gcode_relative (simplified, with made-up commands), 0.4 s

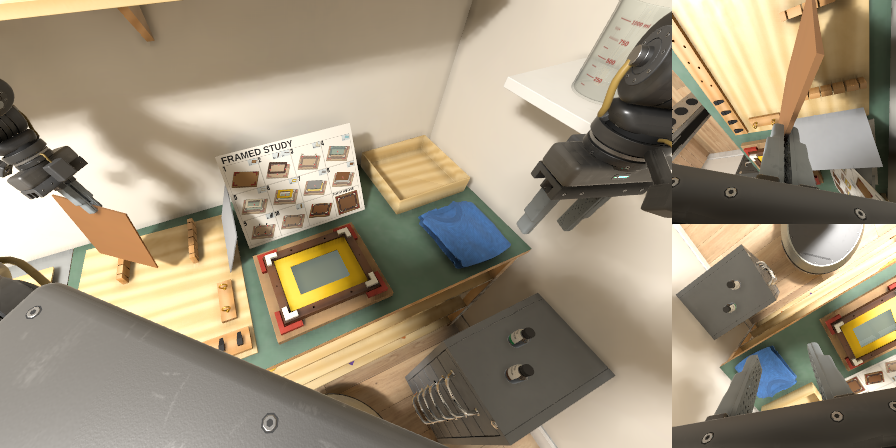R 450 -171 461, 0 0 -100, -42 91 0, 50. L 327 682 299, -2 -33 -95, 99 15 -7, 3. Base. Head 20 52. Camera 121 25 768, 58 21 -79, 34 -94 0

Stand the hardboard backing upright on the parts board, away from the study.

T2 G91 G1 X59.1 Y5.7 Z-16.4 A-4.9 B-9.8 C25.0 S0.0
M100 (base) 0.0 0.0 0.1
